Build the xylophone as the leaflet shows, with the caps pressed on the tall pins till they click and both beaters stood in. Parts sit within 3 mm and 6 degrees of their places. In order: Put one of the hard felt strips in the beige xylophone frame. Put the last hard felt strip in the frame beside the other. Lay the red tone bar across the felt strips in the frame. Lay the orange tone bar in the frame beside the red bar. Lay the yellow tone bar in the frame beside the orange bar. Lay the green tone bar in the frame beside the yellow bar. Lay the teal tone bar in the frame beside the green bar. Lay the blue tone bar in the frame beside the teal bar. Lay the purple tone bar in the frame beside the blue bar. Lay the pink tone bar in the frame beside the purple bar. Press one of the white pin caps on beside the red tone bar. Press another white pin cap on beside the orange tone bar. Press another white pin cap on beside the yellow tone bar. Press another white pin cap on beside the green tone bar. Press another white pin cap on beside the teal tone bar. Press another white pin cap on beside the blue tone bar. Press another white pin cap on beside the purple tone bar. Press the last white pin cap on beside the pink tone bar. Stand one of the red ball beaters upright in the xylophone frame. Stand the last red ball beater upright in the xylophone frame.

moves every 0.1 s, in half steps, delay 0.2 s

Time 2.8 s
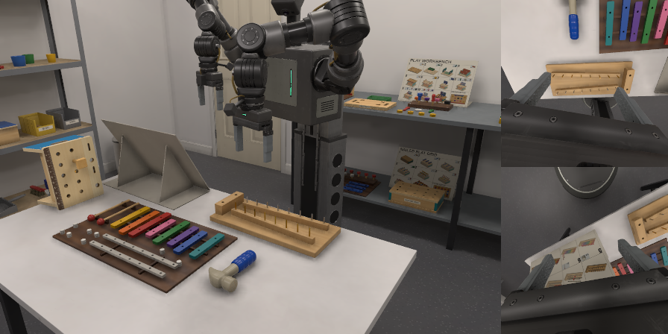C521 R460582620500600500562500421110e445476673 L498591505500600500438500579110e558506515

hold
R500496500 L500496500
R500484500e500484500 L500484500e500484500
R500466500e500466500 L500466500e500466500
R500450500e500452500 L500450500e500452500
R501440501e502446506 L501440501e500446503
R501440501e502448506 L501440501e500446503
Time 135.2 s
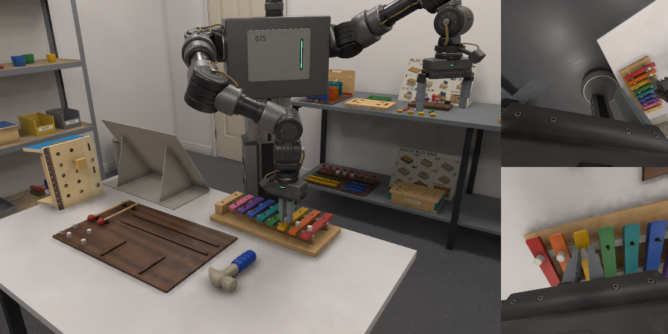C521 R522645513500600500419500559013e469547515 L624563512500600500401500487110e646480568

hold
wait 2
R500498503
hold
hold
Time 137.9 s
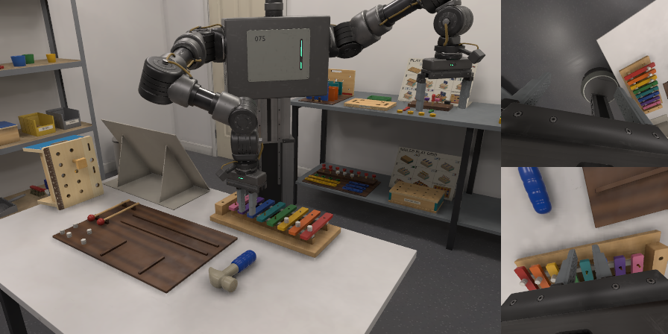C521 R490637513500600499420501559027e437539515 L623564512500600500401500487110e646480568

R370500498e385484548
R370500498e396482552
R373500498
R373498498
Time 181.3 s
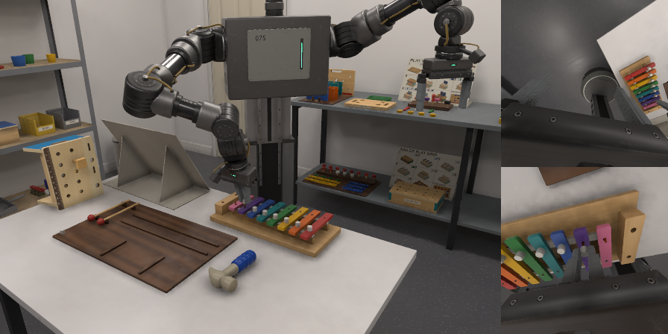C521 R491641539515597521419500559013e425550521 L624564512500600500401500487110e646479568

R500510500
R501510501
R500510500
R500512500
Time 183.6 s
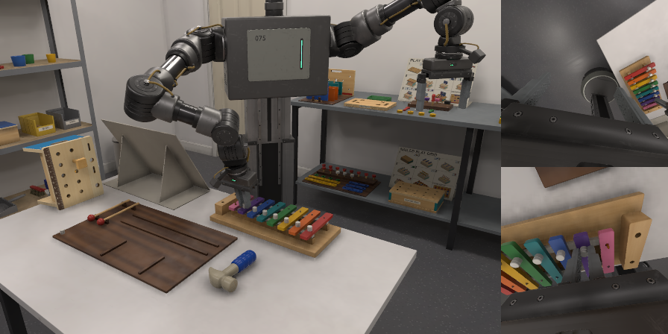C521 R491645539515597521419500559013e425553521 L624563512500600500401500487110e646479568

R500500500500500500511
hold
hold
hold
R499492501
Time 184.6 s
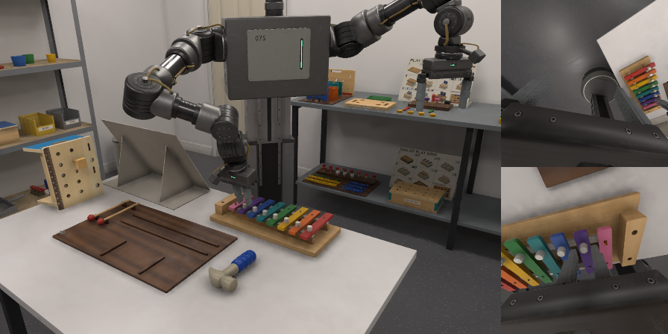C521 R491641539515597521419500559024e424550521 L624564512500600500401500487110e646479568

R379494490500534506500
R376498490498538507500e391476567
R379500490498540507500e398474572
R379500490500542508500e406474575
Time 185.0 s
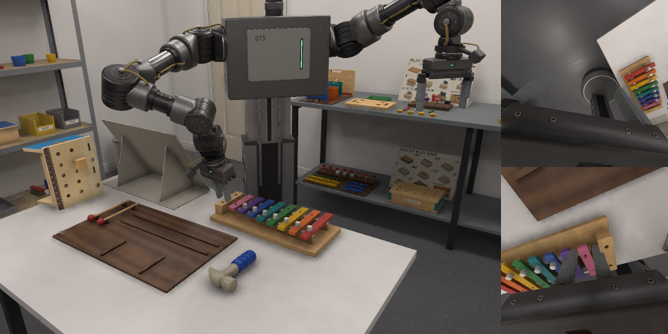C521 R472637537515597518428498570027e406545529 L624563512500600500401500487110e646479568

R379500490500542508500e415476579
R376500490500542508500
R377500489498540507500
R376500490498540507500
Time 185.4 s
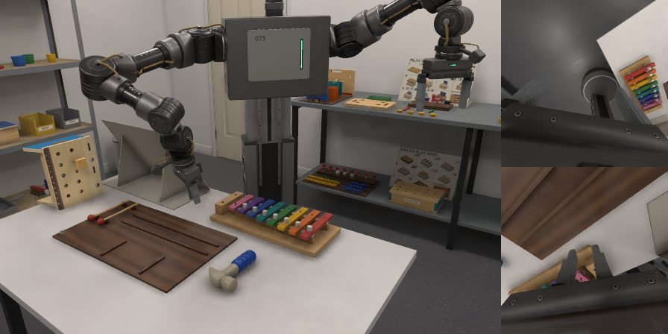C521 R449637535515598513449496586027e387541543 L624564512500600500401500487110e646479568

R377500489500540508500
R379500490500542508500
R379500490500542508500
R376500490500542508500
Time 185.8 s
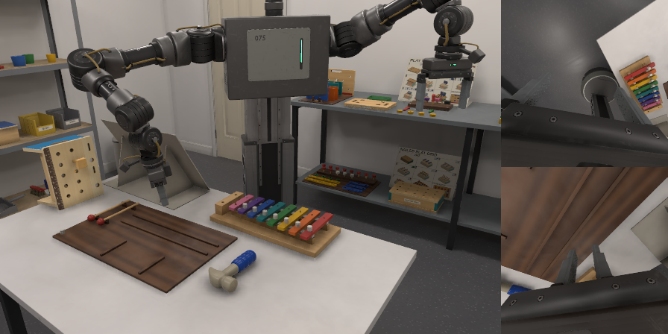C521 R426637533513599509474495596027e375537559 L623563512500600500401500487110e646479568

R376500490500540508500
R376500490497540508500
R377500489497540508500
R377500489498542510500
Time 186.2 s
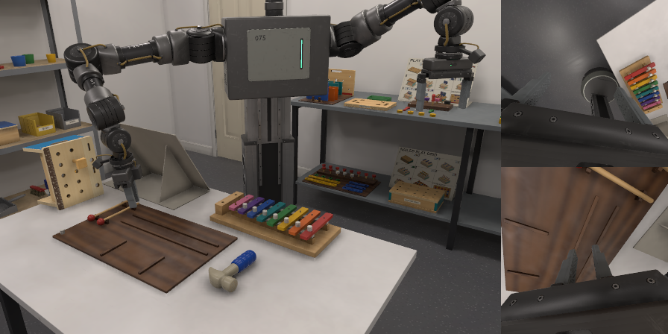C521 R406637531511599506498494600027e369534570 L624563512500600500401500487110e646479568

R376500490500542508500
R377500491500542508500
R379502490498540507500
R379510490498540507500
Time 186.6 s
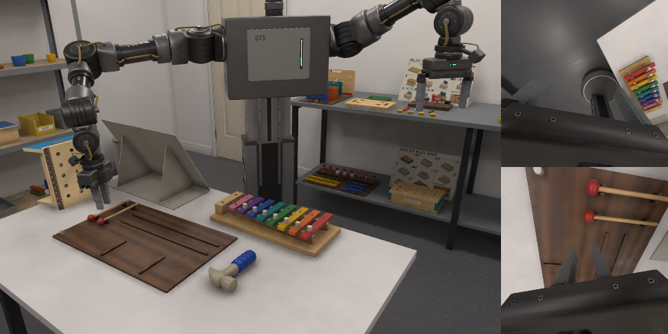C521 R379637529506600502528496596027e366533577 L624563512500600500401500487110e646479568

R386526492498536507500e508510476
R403548493498528507500
R430560493500518506500
R462558496
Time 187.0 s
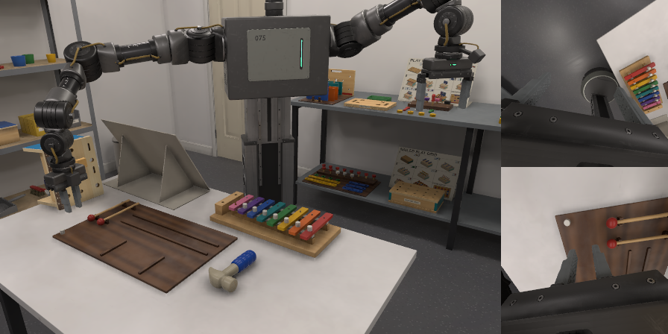C521 R357639528503600500552498585027e367534576 L624563512500600500401500487110e646479568

R486544499500504503500
hold
R500506500
hold
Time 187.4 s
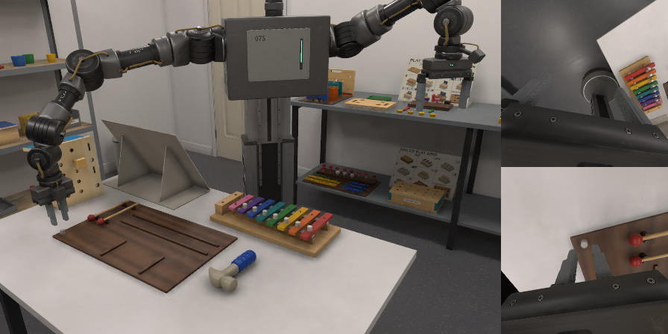C521 R347649526501600500559499581027e370539569 L623563512500600500401500487110e646479568

hold
R501508499
R501518499
R501528499
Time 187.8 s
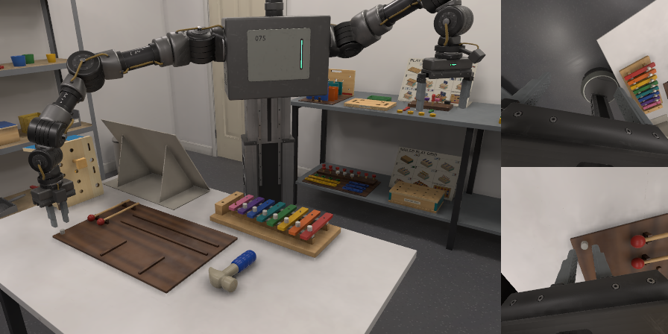C521 R347650526500600500559500581027e370540569 L624563512500600500401500487110e646479568

R500534500
R500532500
R500522500
R500510500
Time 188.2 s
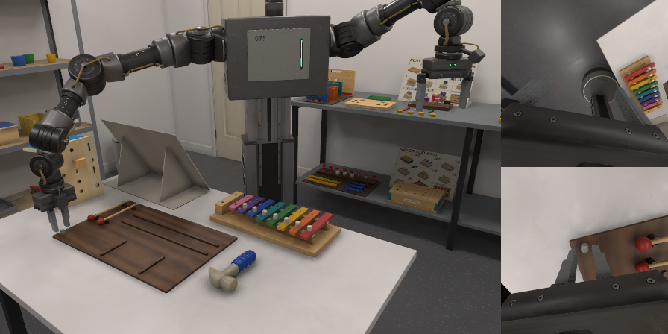C521 R347655526500600500559500581027e372543567 L624563512500600500401500487110e646479568

hold
hold
R501500499500500500473
R500500500
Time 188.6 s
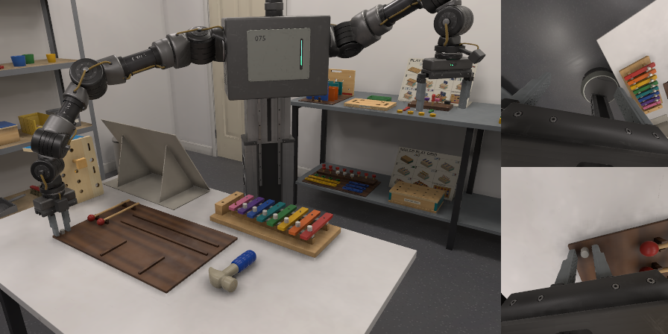C521 R347658526500600500559500581027e373545566 L624563512500600500401500487110e646479568

hold
hold
hold
hold
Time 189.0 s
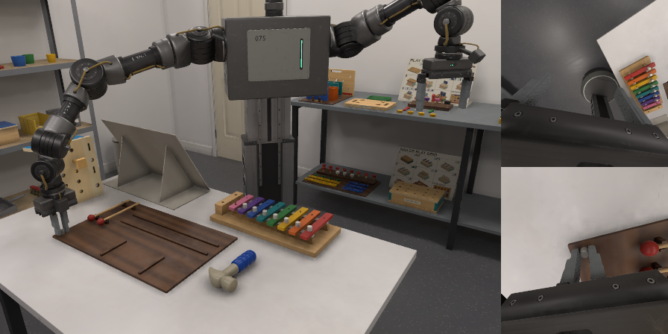C521 R347658526500600500559500580014e373545565 L624564512500600500401500487110e646479568

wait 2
R500482500
R503462500
R511432501
R528414504
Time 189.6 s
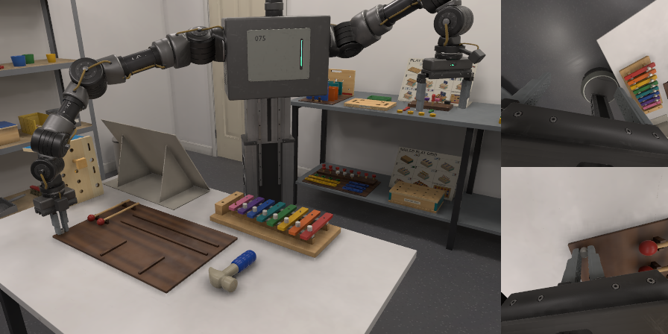C521 R347657526500600500559500581013e373545566 L624564512500600500401500487110e646479568

R555412507
R581426513
R604454515
R615476515
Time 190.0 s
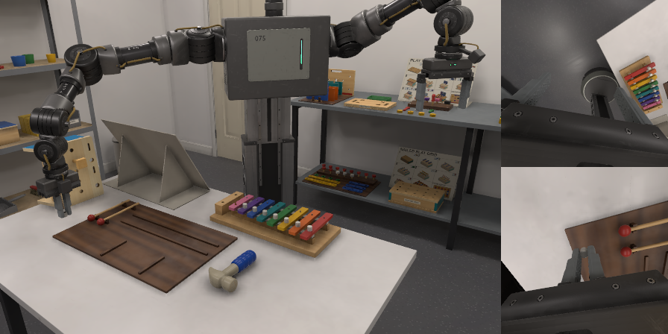C521 R354641527499600499559501580013e368535574 L624563512500600500401500487110e646479568

R622492517
R622498517
R622500517
R624500516e509500468
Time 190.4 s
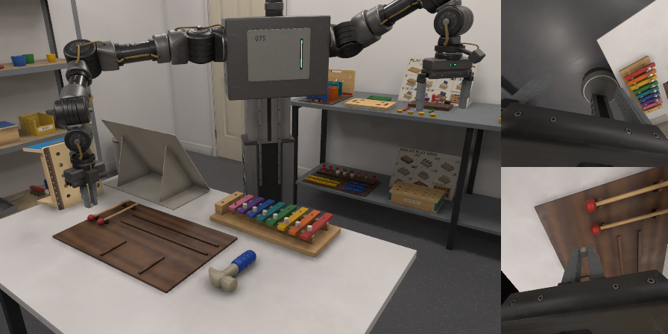C521 R375637530499600500559501580013e365532579 L624563512500600500401500487110e646479568

R622500517e514504461
R621500516e518510452
R621502518e525518443
R622502517e532520431
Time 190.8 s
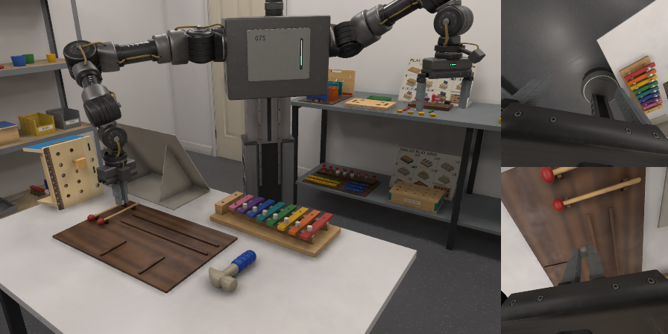C521 R398637533499600499559501580013e367532574 L624563512500600500401500487110e646479568

R622500517
R621500516
R622500517
R622500517
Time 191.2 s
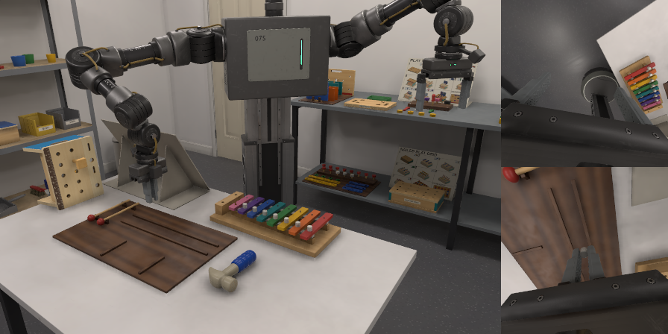C521 R421637537500600500559500580013e373536562 L624563512500600500401500487110e646479568

R621500516e588528400
R621498516e602526398
R619498517e619514397
R622500517e632508399
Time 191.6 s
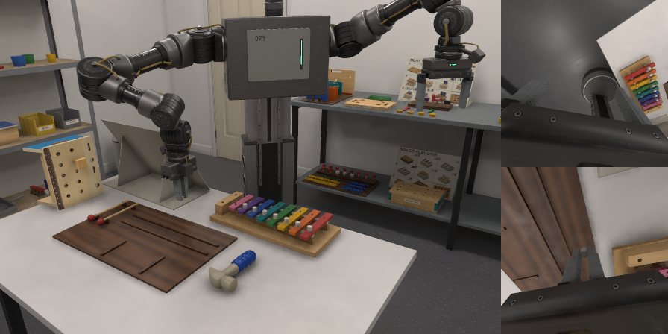C521 R444637540500600500559500581013e386542545 L624563512500600500401500487110e646479568

R622502517e644504406
R619504517e651498420
R608508516e641502439
R594512513e621508459
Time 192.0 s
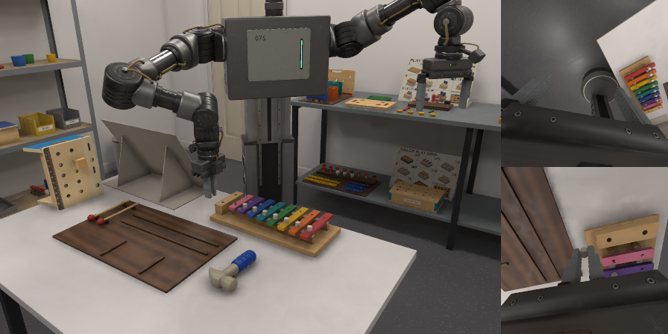C521 R464637542500600500559500581013e411545526 L624563512500600500401500487110e646479568

R565518509
R535522506
hold
R501508501
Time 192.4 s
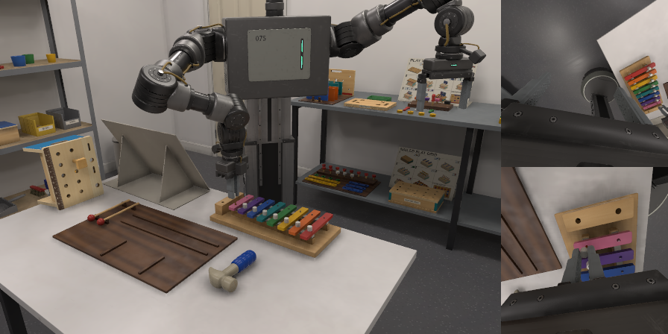C521 R482639545499600500559500581013e434546517 L624564512500600500401500487110e646479568

hold
hold
hold
R501500499
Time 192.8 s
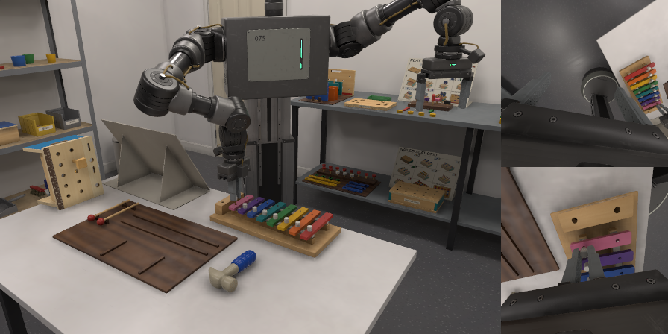C521 R483641545500600500559500580013e435548517 L623563512500600500401500487110e646479568

R500500497
R500502497
R500506497
R500510500
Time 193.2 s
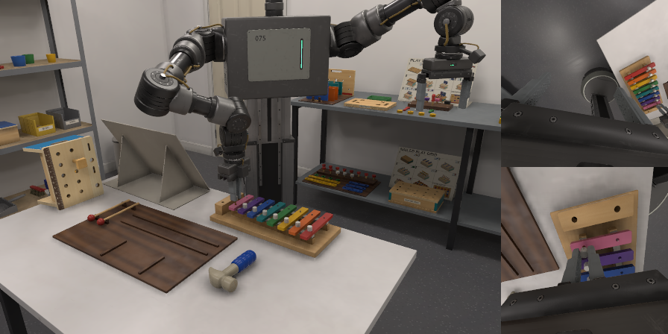C521 R483641545500600500559500581013e435548517 L624563512500600500401500487110e646479568

R500512500
R500512500
R500512500
R499512501
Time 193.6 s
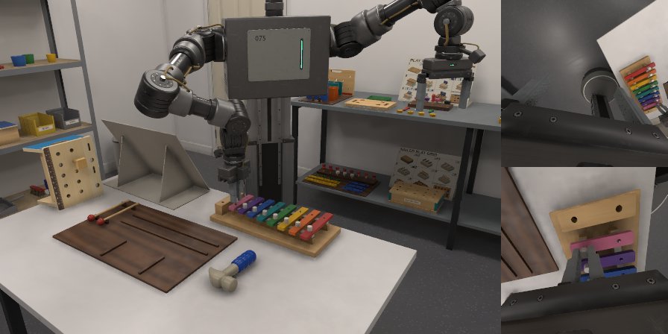C521 R484643545500600500559500581013e435549517 L624564512500600500401500487110e646479568

R499512501
R500512500
R500514500
R500500500
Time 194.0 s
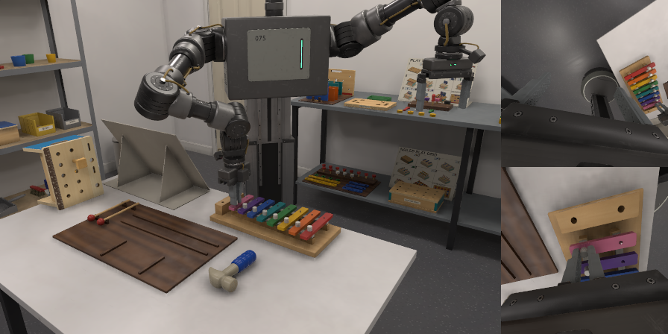C521 R484645545500600500559500581013e435551518 L624563512500600500401500487110e646479568

hold
hold
hold
hold
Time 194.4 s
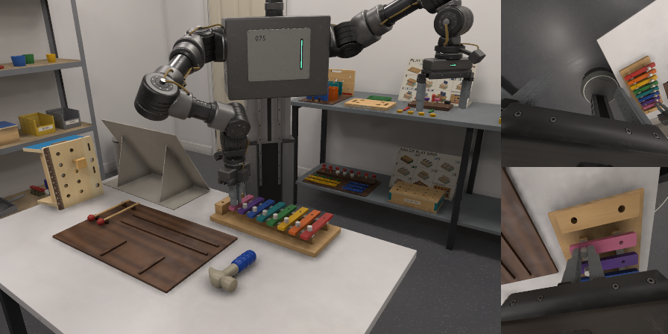C521 R483645545500600500559500581013e435551518 L624564512500600500401500487110e646480568

hold
R500498500
R500496500
hold
hold
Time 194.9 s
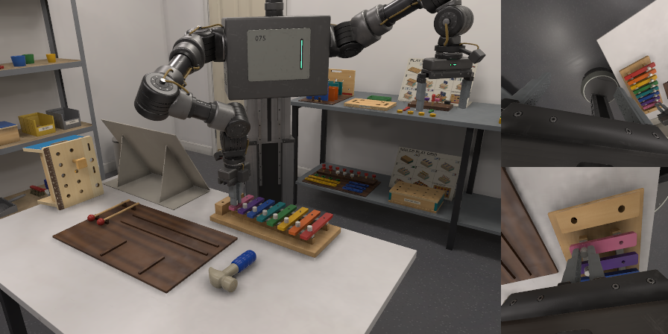C521 R483645545500600500559500580013e435551518 L624563512500600500401500487110e646479568

R500500500
hold
hold
hold
R500500500500500500511
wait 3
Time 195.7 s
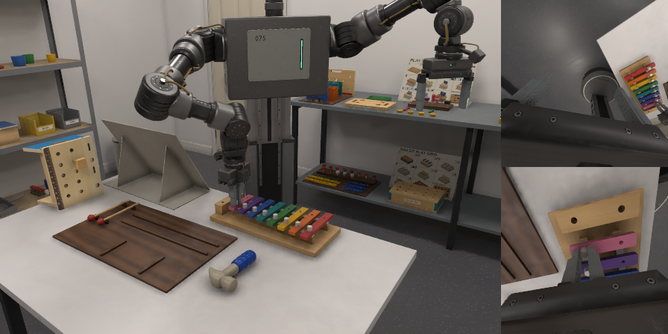C521 R483645545500600500559500580013e435551518 L624563512500600500401500487110e646479568

R499492501
R496474501
R483458499501504499500
R448458496506512500500
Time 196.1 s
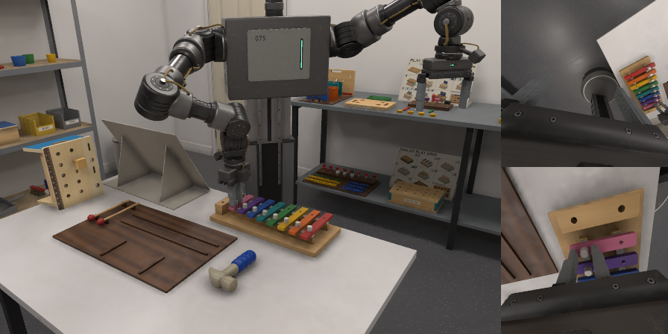C521 R484645545500600500559500580024e435551518 L624564512500600500401500487110e646479568

R418470492510522502500
R403486493514530504500
R407494495515536502500
R409498498518540502500e395478550
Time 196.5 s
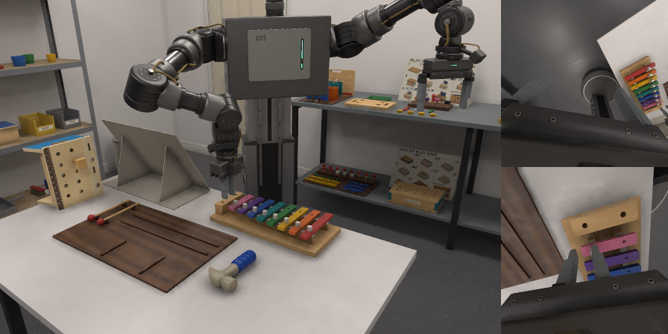C521 R475638544499600503565498576024e425545519 L624564512500600500401500486110e646479568

R411498499518540502500e403476554
R412500500518540502500
R412500500518540502500
R412500503518540502500
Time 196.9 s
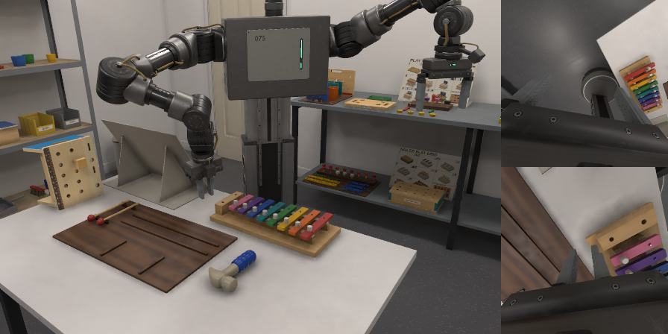C521 R458637543500599514581492558024e405540528 L624563512500600500401500487110e646479568

R410498505517540504500
R413498508517540504500
R414498509518540505500
R414498512520538504500
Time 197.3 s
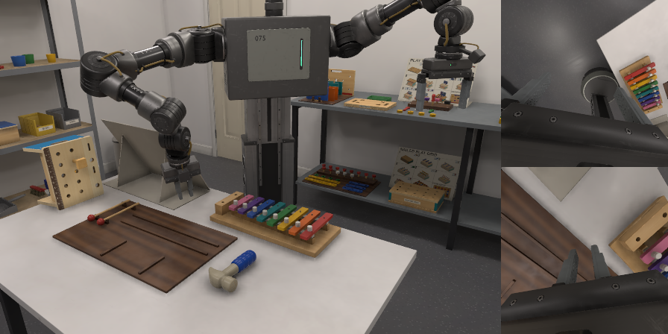C521 R441637544504597525594488533024e390538540 L624563512500600500401500487110e646479568

R414498515518538502500
R414498515518540502500e462486550
R415498516517540504500
R417498518517540504500
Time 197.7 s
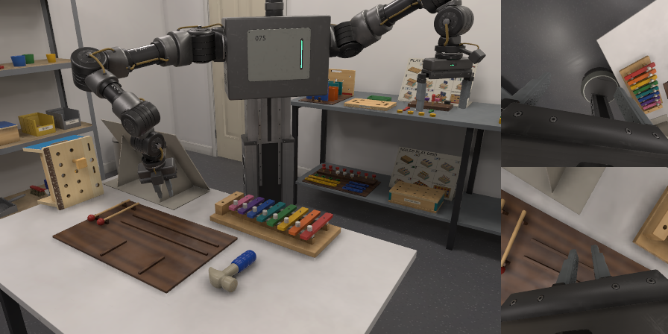C521 R425637545509593535599488507024e380536551 L624564512500600500401500487110e646479568

R417498521517538504500
R416498523520540504500
R416502523520540504500
R418508525518540502500
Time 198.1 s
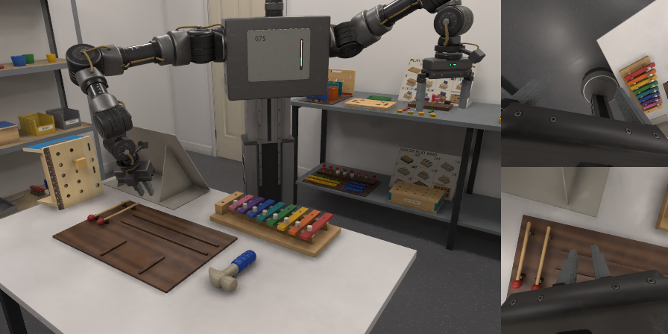C521 R409636549518589542597490480024e374534560 L624563512500600500401500487110e646480568

R422522524517538504500
R429542520514534504500
R444558515511526503500
R467558508507514502500
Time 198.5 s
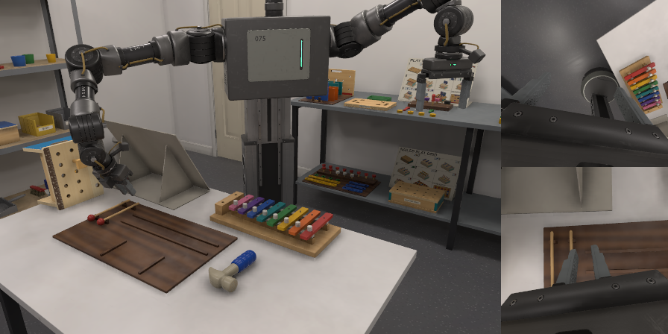C521 R396637553527585546590495457024e371535565 L624563512500600500401500487110e646480568

R487544503
R499524501
hold
hold
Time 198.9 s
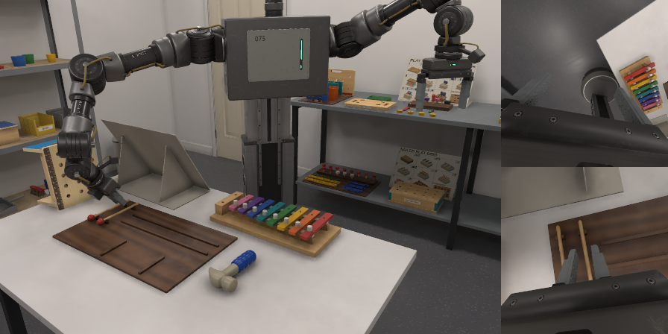C521 R386648555532582548583500444024e375542561 L623563512500600500401500487110e646480568

hold
R499506499
R497516497500502500500
R499528499e512514484
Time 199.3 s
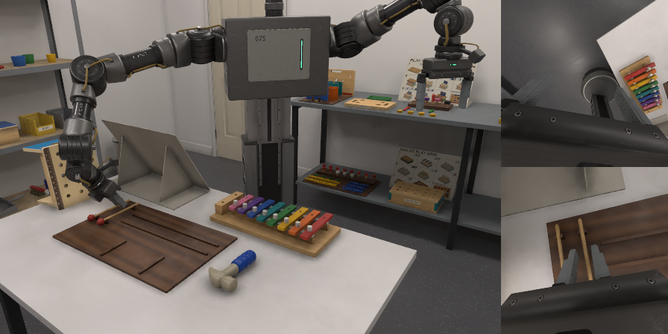C521 R387649555532582548583500444024e375543561 L624563512500600500401500487110e646480568

R500536500
R500532500
R500522500
R500510500
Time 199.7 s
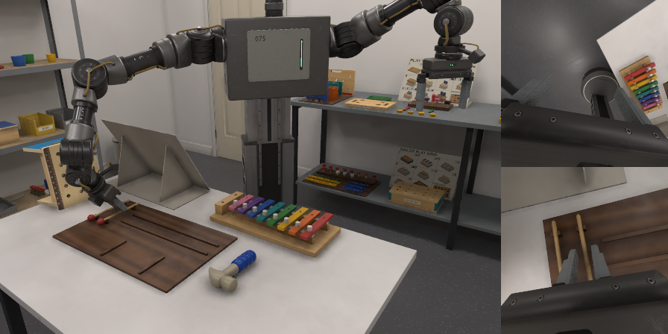C521 R386653555533582547582500443024e377545558 L624563512500600500401500487110e646480568

hold
hold
R500500500500500500476
hold
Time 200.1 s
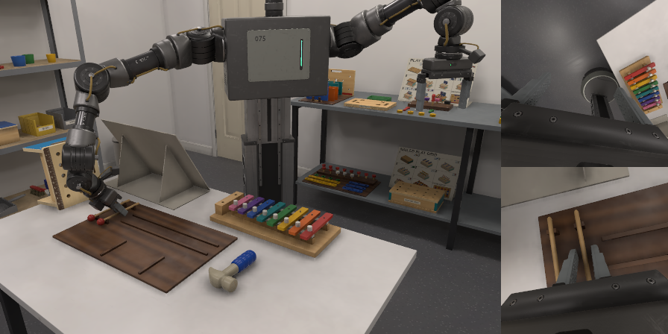C521 R386656555533582547582500443024e378547557 L624563512500600500401500487110e646480568

hold
hold
hold
hold
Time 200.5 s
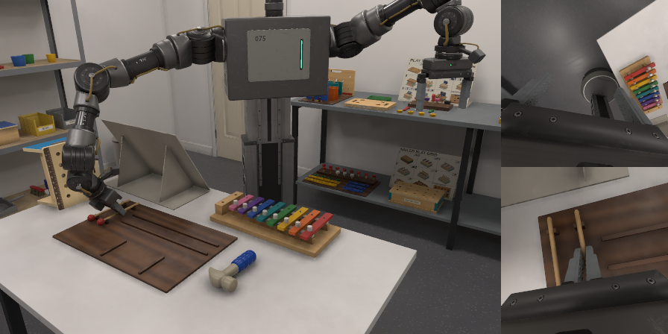C521 R386656555533582547582500443007e378547557 L624563512500600500401500487110e646480568

R499482501
R500460500500498500500
R501430499496494496500
R504412499491486490500
R504412499485480484500
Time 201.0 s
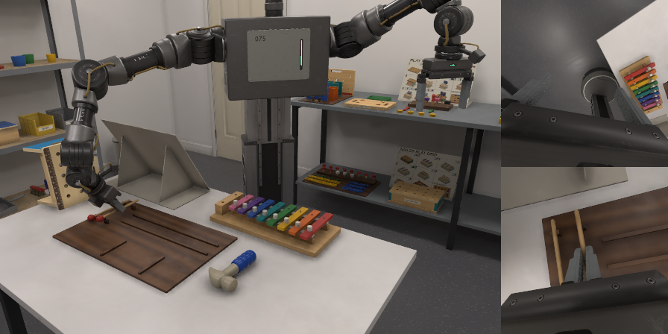C521 R386653555532582547583500444007e377545558 L624564512500600500401500487110e646480568

R509422498483474481500
R513436497481472479500
R516442494480470478500
R519446494480468478500
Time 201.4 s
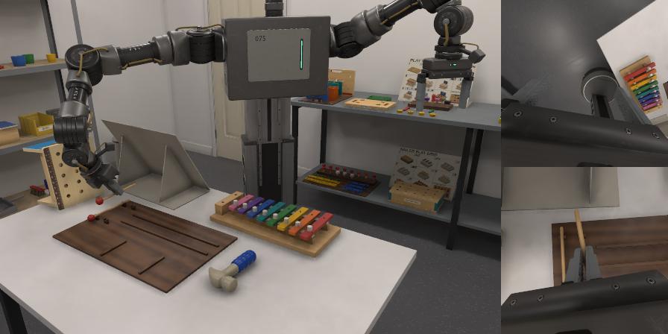C521 R387638555534583544588488454007e370535567 L624563512500600500401500487110e646480568

R523448493480468478500
R530450492480470478500
R536456489482470476500
R542464487482470476500
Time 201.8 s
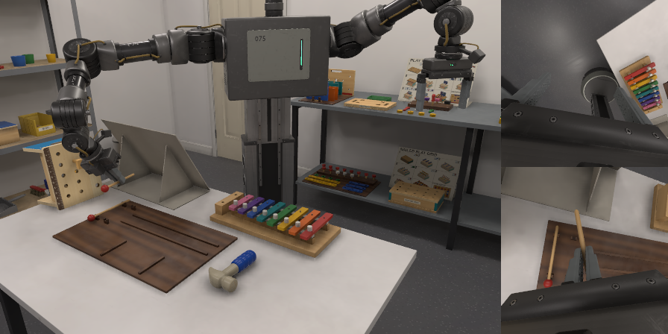C521 R391626553538584540592469478007e367531574 L624563512500600500401500487110e646480568

R548472484480470478500
R553480485479470476500
R555488483479472476500
R558494484479470476500
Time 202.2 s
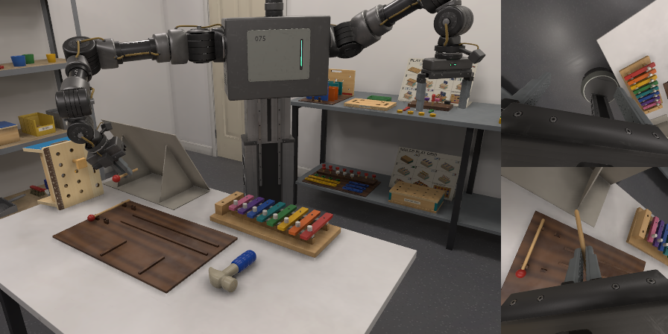C521 R399619551542583537589454501007e366529577 L624564512500600500401500487110e646480568

R558498484480470478500
R557500486480470478500e506498486
R557500489480472478500e505492485
R559498491479472476500e505496488
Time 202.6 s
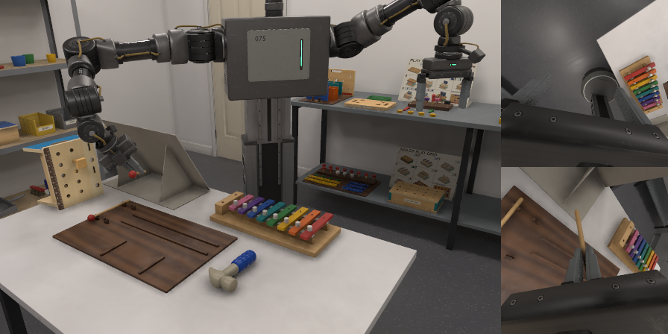C521 R410618548548581535578443525007e366529576 L624563512500600500401500487110e646480568

R558496494480470478500
R558498496480470478500
R558498496479470479500
R558498499479472476500
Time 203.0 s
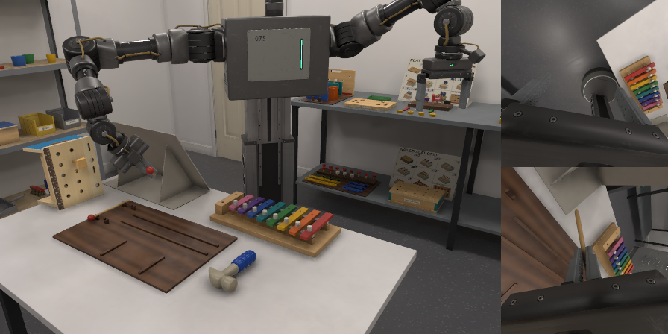C521 R419618546552578534565438544007e367529573 L624564512500600500401500487110e646479568

R558498499479472476500
R558498502479470476500
R559498503479470479500
R559498506479470479500
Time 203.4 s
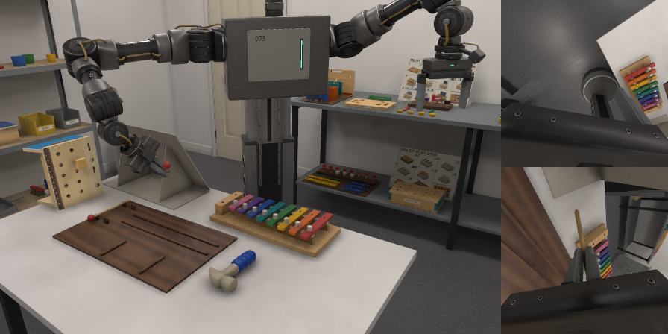C521 R432618546558574534542437565007e369530570 L624563512500600500401500487110e646479568

R559498509480472478500
R556498512479470476500
R554498513479470476500
R554498516480470478500
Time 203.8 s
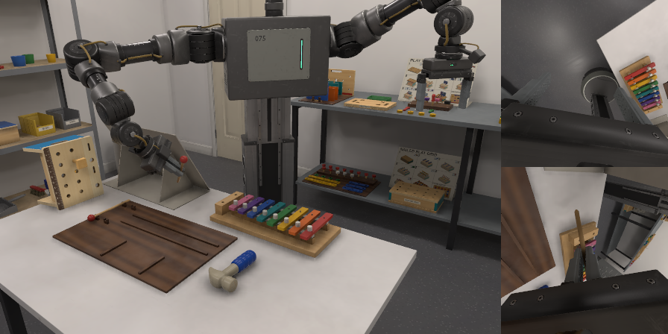C521 R442618547560571536522442578007e371531566 L624564512500600500401500487110e646479568

R556498517480472478500e514502474
R555498520480472478500e514506474
R555496520479470479500e516508475
R555496523477470477500e516512475
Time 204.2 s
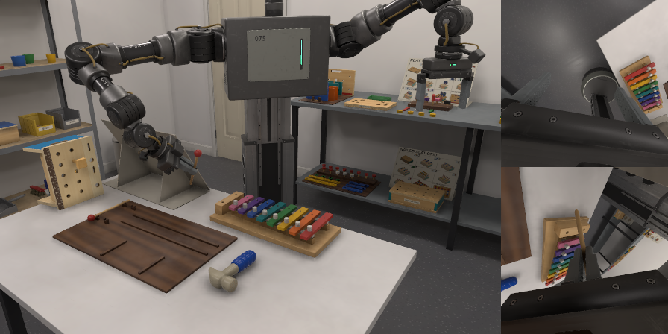C521 R453618550564566539495453588007e373533561 L624563512500600500401500487110e646479568

R552498526479470476500
R551498527480470478500
R551498527480470478500
R549498528480470478500
